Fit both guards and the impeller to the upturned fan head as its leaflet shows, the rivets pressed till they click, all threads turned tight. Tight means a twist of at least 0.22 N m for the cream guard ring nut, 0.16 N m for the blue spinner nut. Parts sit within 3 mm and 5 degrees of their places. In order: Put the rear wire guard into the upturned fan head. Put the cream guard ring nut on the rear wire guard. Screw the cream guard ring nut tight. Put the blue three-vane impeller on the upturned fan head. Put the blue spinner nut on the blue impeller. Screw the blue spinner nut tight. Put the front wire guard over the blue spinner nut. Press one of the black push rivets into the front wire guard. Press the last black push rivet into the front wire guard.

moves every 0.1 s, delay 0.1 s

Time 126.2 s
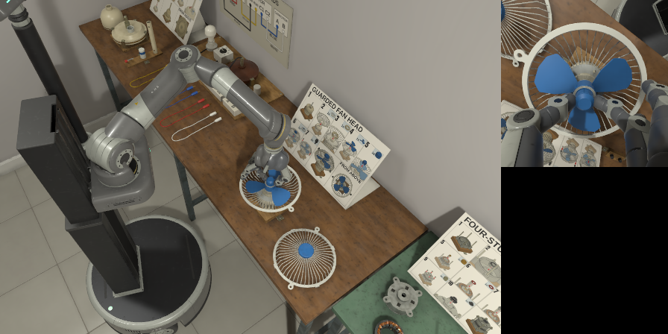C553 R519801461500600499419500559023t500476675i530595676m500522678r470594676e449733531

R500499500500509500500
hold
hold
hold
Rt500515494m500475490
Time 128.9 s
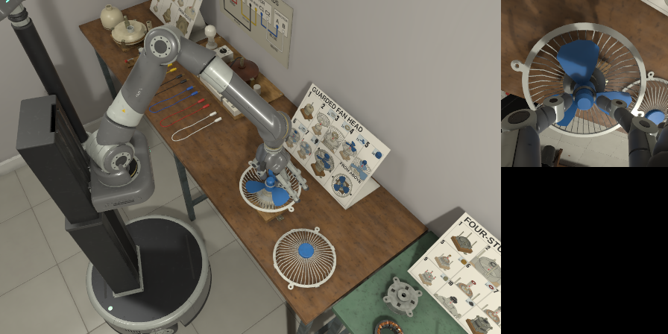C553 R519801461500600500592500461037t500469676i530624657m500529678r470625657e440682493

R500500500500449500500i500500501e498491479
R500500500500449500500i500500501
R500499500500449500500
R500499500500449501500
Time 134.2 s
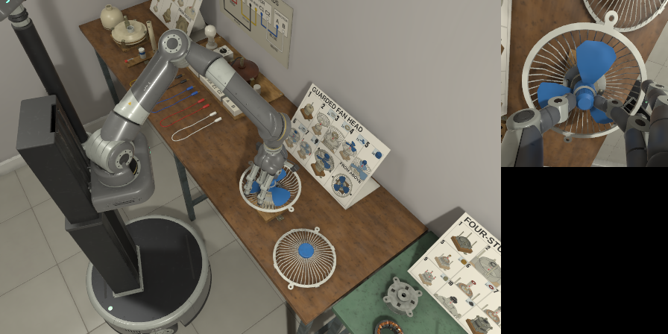C553 R519801461500600500421500438023t500476675i530594677m500522678r470595676e445710522

R500499500500550500500e507533516
R500499499500544500500t500519493m500470487
R500498499500537500500
R500498499500529500500
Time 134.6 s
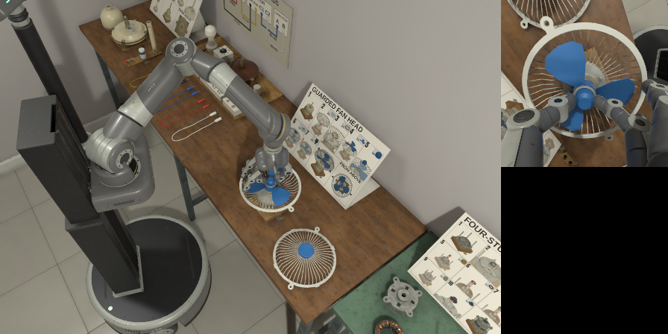C553 R519801461500600500400500505023t500476675i530594676m500522678r470595676e447723528

R500499499500521500500
R500499499500511500500
Rt500518492m500471487
Rt500518493
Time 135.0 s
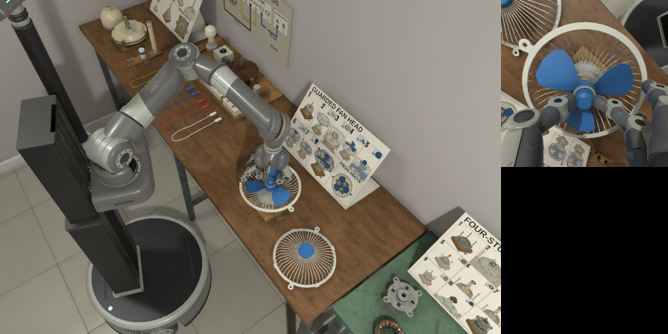C553 R519801461500600500405500530023t500476675i530594676m500523678r470595676e448727529

hold
R500498500500502500500
R500498500500509500500
R500499499500514500500
R500499499500511500500
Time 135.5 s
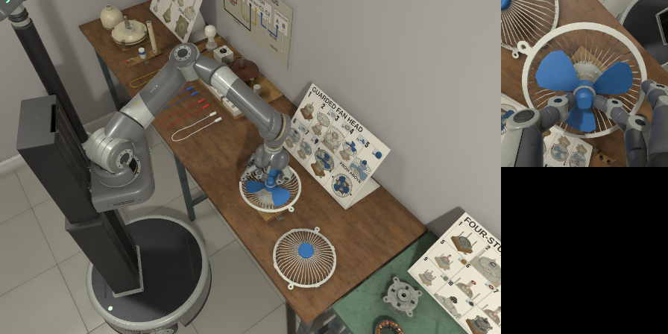C553 R519801461500600500407500538023t500476675i530594676m500522678r470595676e449728530

hold
hold
Rt500514495m500478491
Rt500505499m500492498
Rt500499500m500501500
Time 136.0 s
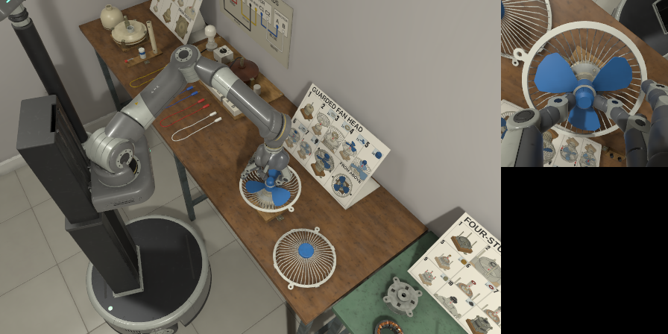C553 R519801461500600500410500544024t500476676i530594676m500523678r470595676e449729530

R499498499t500498500m500502500
R499494499t500497500m500502500
R499489500t500496500m500503500
R500480500t500492500i500515492m500508500r500514493
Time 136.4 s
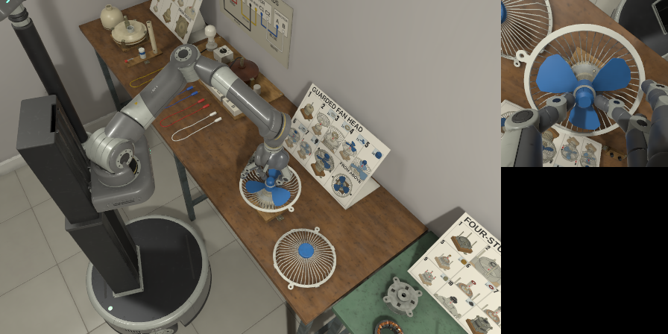C553 R519799461500600500410500544030t500472676i530594676m500526678r470595676e448727530

R500473500i500520489r500520489
R500476500i500520488r500519488
R500484500t500497500i500515490r500515489
R501493500i500511491r500511491
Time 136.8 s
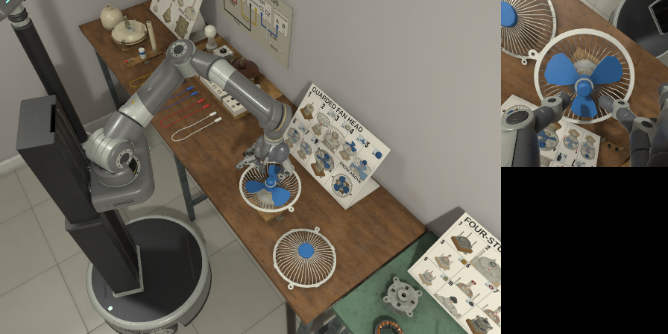C553 R519789461500600500410500544044t500466676i530617663m500533678r470617663e447721528

R500498500i500507494
Rr500504497
Ri500502498
hold
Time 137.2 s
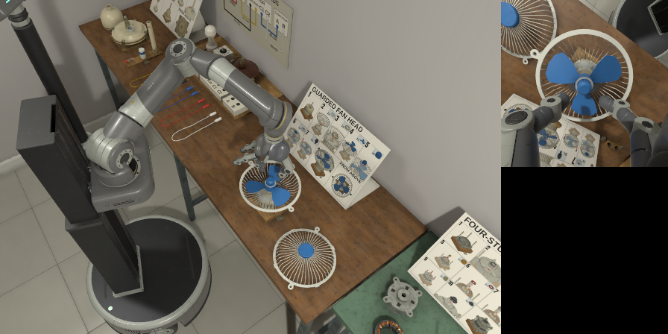C553 R519788461500600500410500544045t500465676i530624658m500533678r470625657e447721528

Rt500492503m500508502
Rt500473506m500527505
Rt500454503m500542502
Rt500452497m500542498
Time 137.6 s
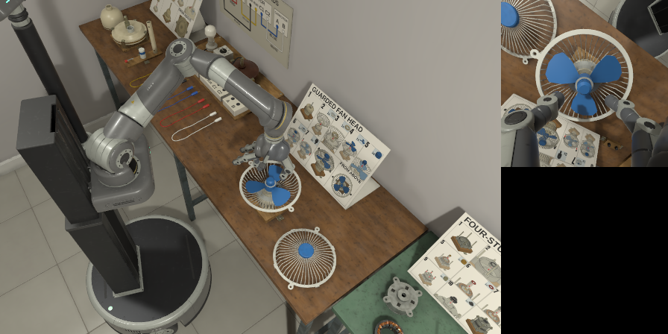C553 R519788461500600500410500544094t500442682i530624657m500559683r470625657e447721528

Rt500469495m500532495
Rt500484496
Rt500490497
hold
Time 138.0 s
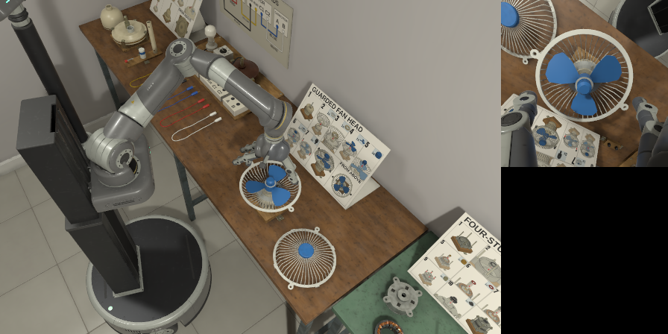C553 R519788461500600500410500544152t500409677i530624657m500590679r470625657e447721528

R501500498t500502499m500496500
R505500491500498500500t500513500m500488500
R510501482500496500500
R517503469500492500500t500509498m500490499
